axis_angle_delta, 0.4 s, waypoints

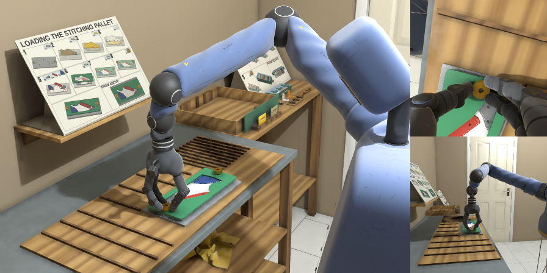R 694 -129 58, 0 0 -100, 99 17 0, 16, tips 0 -20 176, 15 18 177, -15 20 178. Base. Camera -132 906 826, 51 -77 -39, -84 -54 -3

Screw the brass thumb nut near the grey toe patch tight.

position: 0.0 0.0 0.2; rotation: 0.05 0.06 1.00 1.0; gripper: 2.3; thumb: 0.0 -0.4 0.0; index: 0.0 0.4 0.0; middle: 0.0 0.4 0.1
base: 0.0 0.0 0.0
